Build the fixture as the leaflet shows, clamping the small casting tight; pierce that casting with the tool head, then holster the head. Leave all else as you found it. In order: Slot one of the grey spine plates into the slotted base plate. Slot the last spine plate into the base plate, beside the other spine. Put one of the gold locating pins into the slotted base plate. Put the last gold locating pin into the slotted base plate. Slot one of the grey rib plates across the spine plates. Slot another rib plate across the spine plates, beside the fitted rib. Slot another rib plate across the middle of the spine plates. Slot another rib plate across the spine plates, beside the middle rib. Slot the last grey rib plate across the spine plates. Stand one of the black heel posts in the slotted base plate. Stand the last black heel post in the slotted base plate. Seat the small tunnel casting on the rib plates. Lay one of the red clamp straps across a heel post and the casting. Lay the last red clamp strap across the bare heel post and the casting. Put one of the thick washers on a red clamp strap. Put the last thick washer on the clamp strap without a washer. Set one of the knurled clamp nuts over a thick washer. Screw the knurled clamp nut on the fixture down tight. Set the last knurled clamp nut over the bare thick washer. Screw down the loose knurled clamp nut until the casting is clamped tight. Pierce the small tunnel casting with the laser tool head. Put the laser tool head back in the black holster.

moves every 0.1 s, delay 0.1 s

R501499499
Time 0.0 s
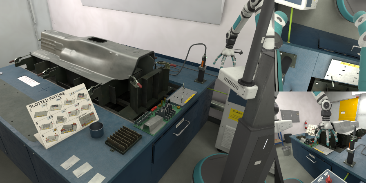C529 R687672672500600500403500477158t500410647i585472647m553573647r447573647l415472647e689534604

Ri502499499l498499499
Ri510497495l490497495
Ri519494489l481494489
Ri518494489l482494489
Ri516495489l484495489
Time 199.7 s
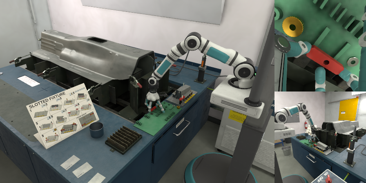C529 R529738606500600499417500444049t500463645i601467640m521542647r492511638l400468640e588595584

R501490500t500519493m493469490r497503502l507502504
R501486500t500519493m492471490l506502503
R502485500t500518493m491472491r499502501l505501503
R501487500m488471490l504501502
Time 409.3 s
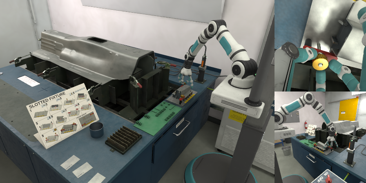C529 R607723685491600497405490471031t500477646i594470642m517517646r487520646l406469643e637583625

Ri514495490l486496490
R501499499500495500500i510497492l490497492
R501499499500489500500m499500500r499500500
R500499500500479500500i503499497
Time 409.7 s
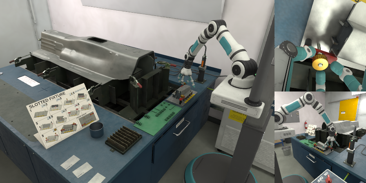C529 R607723685491600496407490464037t500474646i611464631m516521646r485521646l389464631e637584625

R500499500500471500500l498499498
R500499500500466501500
R500499499500465501500
R500499499500465500500
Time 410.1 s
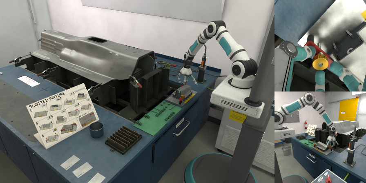C529 R607723685493599492435489425036t500474646i612464629m515521646r484521646l388463629e636585626

R500499499500464500500
R501499499500465500500m503500501
R501499499500468500500m506501502
R501500499500476500500
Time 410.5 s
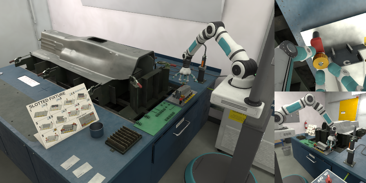C529 R606723685497599490474489404035t500474646i612463629m513520645r484521646l387463629e635587626

R500500499500484500500
Rm500501500
R500499499501498500500t500501500m498499499r501499500
Rt500504500m496496499r503497500
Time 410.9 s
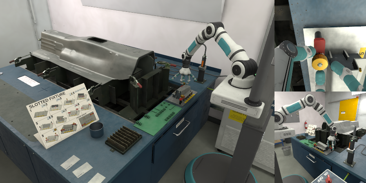C529 R607723685500599489494489401037t500474646i612464629m517522647r484521646l387463629e634587626

R500499499500500500500t500504500m497496500
Rt500504500m497497500r503496500
Rt500504500m497497500r502496500
Rt500504500m497496500r502496500
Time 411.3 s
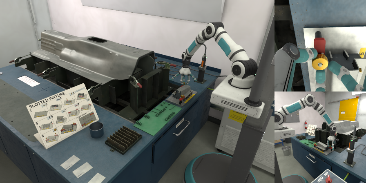C529 R606723685500599489495489401027t500479646i612464629m513518646r488517647l387463629e634587626

Rt500501500r503496500
Rt500499500m497496500r500500499
R501499499t500507497i499500501m497495497r504495497l501500501
Rt500520489i497501503m491487491r510486491l505502504
Rt500528481i495502505m486481484r515479485l506502505
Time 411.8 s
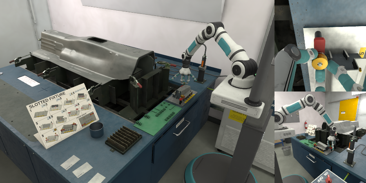C529 R606723685500599489494489401022t500481646i612464630m510515646r489516646l389464630e634587626

Rt500522486i494502505m489484488r512483488l506502505
Rt500523485i494502505m488483487r513482487l506502505
Rt500525483i494502505m487481485r515481485l506502505
R500498499500501500500t500528480i494502504m485479483r517479482l506502504
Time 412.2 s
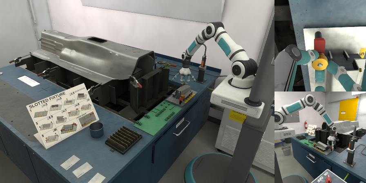C529 R607723685500599489494489401020t500482646i605466635m510514646r488515646l395466636e634587626

R501498499500507500500t500529479i494502504m485478482r518478481l506502504
R501498499500513500500i494502504r517478482l506502504
R501498499500519500500t500528480i493502504m484479482l507502504
R501498499500523500500i493502504l507502504
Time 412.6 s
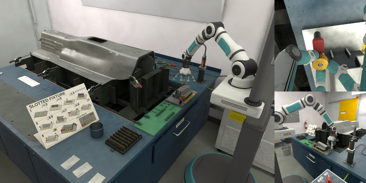C529 R606723685498599490477490403020t500482645i597468641m513513646r491516646l404469641e635587626

R502498499500522500500i494502503m481480482r513477483l506502503
R502498499500518500500i495502503m479482481r511476483l505502502
R502498499500510500500
Ri497501501m476483481r508474483
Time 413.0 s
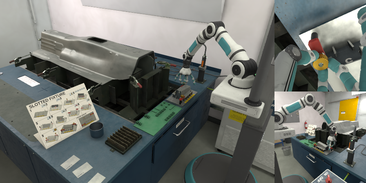C529 R606723685495599491454490412020t500483645i591471644m515511646r494517645l410471645e635586626

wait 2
Rt500515491m488490492r505487492
Rt500501500i501500500m500499500r501500500
Rt500499500m500501500r499500500
Rr499500500
Rt500500499m500501499
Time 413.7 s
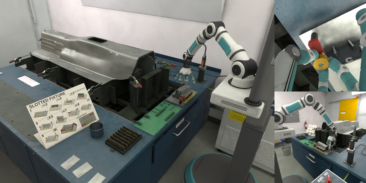C529 R606723685495599491454490412024t500481646i590471645m516512646r494519646l411471645e636586626

Rt500500499i501499499m500501499r499500499l498499499
Rt500496499i503499499m503505500r496503499l497499499
Rt500494500i512496493m501506500r493503499l489496494
Rt500494501i515495491m500506501r493502500l487496492
Rt500497501i513496491m500507502r496500501l487496492
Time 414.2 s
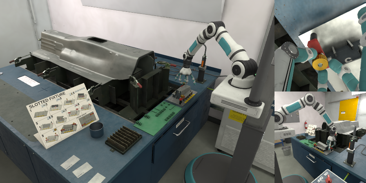C529 R607723685495599491453490412031t500476645i594470643m517515645r489521645l407470643e636586626

Ri512496491m500508502l489497492
Ri508497493m499508503r499499501l492497494
Ri506498495m499509502l493498494
R499500498500501500500m499510502l495498496
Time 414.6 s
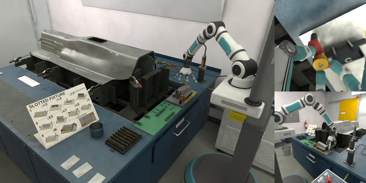C529 R607723686495599491453490412035t500473646i611464631m517517645r485522646l392465633e636586626

Ri503499497m499511503
Ri501500498
R501497498m502508503
R501490498i502499498m503507503
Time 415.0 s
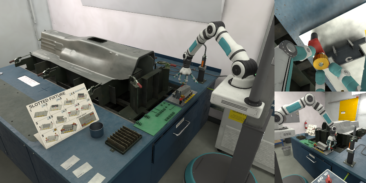C529 R606723686495599491453490413036t500473646i611464631m512522646r485521647l387463629e636586626

R502484496m504507503
R505480494501500499500m504502501
R512477488503500498500i501500499m501496499
R521475479506500497500m500494498
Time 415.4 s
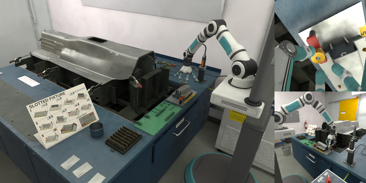C529 R607717684496600491453490413040t500473646i613463629m516528649r485521647l387463629e637582624

R521477469506504497500
R511483462504513497500i502499498
R498491455502521498500
R487497449501527499500i502499498m500499500
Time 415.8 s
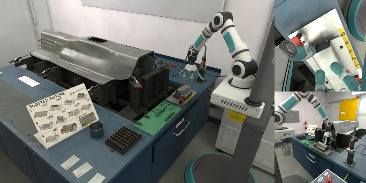C529 R614708670500600500441500419037t500473646i612464630m516522647r485521647l387463629e640565610

R482499446500531500500
R480499445499532500500
R481499444499531500500
R481499444500531500500
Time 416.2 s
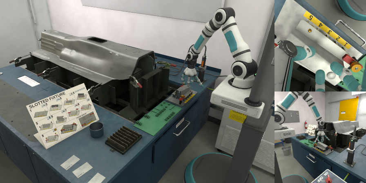C529 R608708650500600500415500448037t500473646i613463629m516522647r485521647l387463629e636560601

R482500450500530500500
R484502460499526501500
R488504474502519501500
R493506488507511500500
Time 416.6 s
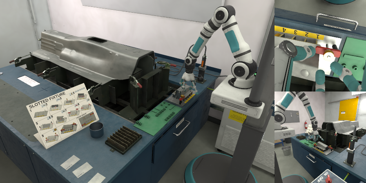C529 R599708627501600501400501492037t500473646i613463629m516522647r485521647l387463629e631556590

R495506495510507499500
R494506498510505499500
R495507499510504499500
R496507501510504499500
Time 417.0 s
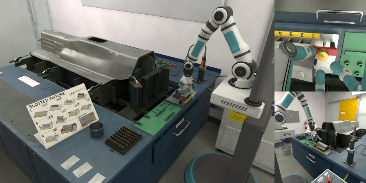C529 R596711626503599513400503502037t500473646i613463629m516522647r485521647l387463629e627557588

R495506502510504499500
R495507502511504498500
R495509503513503497500
R495509504512500498500
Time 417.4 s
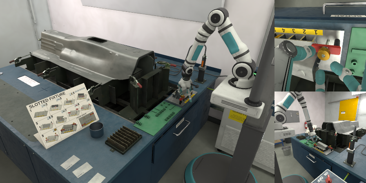C529 R594714626506596528400504508037t500473646i613463629m516522647r485521647l387463629e621560587

R497507503507489500500
R501506501503479501500
R503505500501476500500
R503505500500477500500
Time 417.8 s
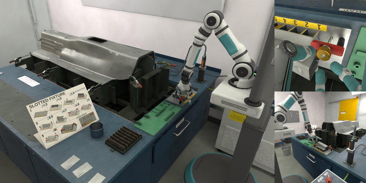C529 R592718628502592540400505494037t500473646i613463629m516522647r485521647l387463629e616563587

R502505500500480500500
R502506500500483500500
R502508500500488501500
R501509500499494501500
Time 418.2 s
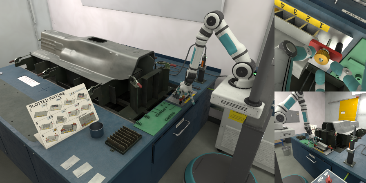C529 R592721628491592539407506464037t500473646i613463629m516522647r485521647l387463629e617564590

R501506500
hold
hold
hold
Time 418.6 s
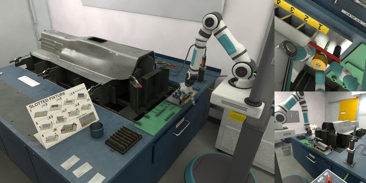C529 R593723628488592537409505459037t500473646i613463629m515521647r485521647l387463629e616566592

hold
hold
R501500501
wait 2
R501500501r501499500
Rt500503500m498497500r503496500
Rt500504500m498496500r503496500
Rt500504500m498496500r503496499
Rt500504500m497496500r503495499
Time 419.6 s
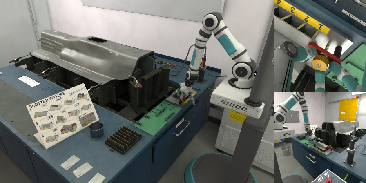C529 R593724628488592537409505459031t500476646i613463629m514519646r487518647l387463629e616566593

Rt500504500m497496500r503496500
Rt500504500m499500500r500501500
Rm500501500r500501500
Rt500508496i499501501m494493496r506492495l501501501
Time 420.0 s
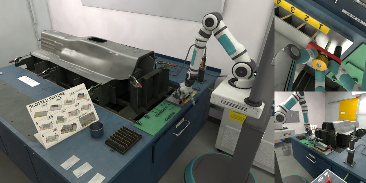C529 R593724628488592537409505459025t500481647i613463629m512517647r487517647l387463629e616566593

Rt500519488i496501503m488483489r513482488l503501503
Rt500528479i494502505m483476481r518475480l506502505
Ri494502505m483477481l506502505
Ri494502505r518477481l506502505
R501499500501503500500i494502505m484478482l506502505
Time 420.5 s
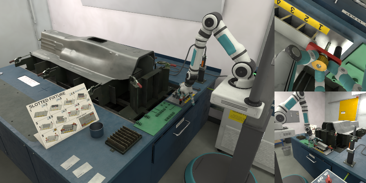C529 R593724628488592537409505459020t500483645i607465634m511515646r488515646l393465634e616566593

R501499499501509500500i494502504l506502505
R501498499500515500500i494502504l506502504
R500499499500519500500i494502504l503501502
R500499499500522500500i493502504m481480483
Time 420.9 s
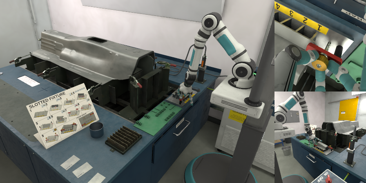C529 R592724628493592538404505471020t500482645i600467639m513514646r490515646l399467640e614566591

R501499499500523499500i494502504r514477483l503501502
R501499499500520499500m478483483r512477483
R501499499501516500500i497501502m476484483r510476483
R501500499501510500500i499500500m475485483
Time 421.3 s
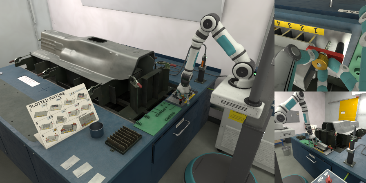C529 R592724629505592539400505501021t500481646i593469644m516511645r494516645l403468642e612568589

Rm474486483r507475484
R502499499
Rt501529479i498501501m473487484
R502499499500502500500
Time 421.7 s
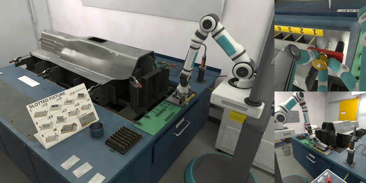C529 R592724628508592538401505509021t500481646i592470644m516510645r495516645l404469642e611568589

R501499499500506500500t501529479m473488484r506473484
R501499501500511500500t501528479r508472482
R501499504501515500500t501526481i499501500m478489486r511471480
R501499504501516500500t501526481
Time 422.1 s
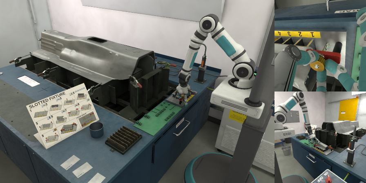C529 R592724627512592537402505519018t500483644i590471645m511510644r491517646l404469642e610568589

R501499504500511499500t501526481m478491486r510470480
R501499504500505499500t502526482m477492487
Rt502526481r508469480
Rt502526481m476493487
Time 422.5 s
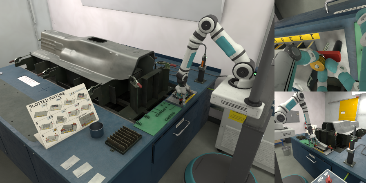C529 R592724627517592535405506531018t500483644i589471645m512508644r493517646l404469642e609569589

Rt502524483m480491488r510471481
Rt501512494m492495496r505487494
Rt500499500m500501500r500500501
Rr499500500
Rt500500499m498502500r498500500
Rt500500499r498500499
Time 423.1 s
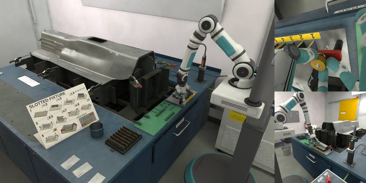C529 R592724628517592535405506532023t500480645i589471645m516508644r493519646l404469642e609569589

Rt500499500m498503500r498501500
Rt500495500i504499498m500508500r494504500l497499498
Rt500493500i514495492m502511501r493504500l491497494
R502499501t500494501i516495491m502512502r494502501l488496491
Rt500498502i515495490m500509502l489496491
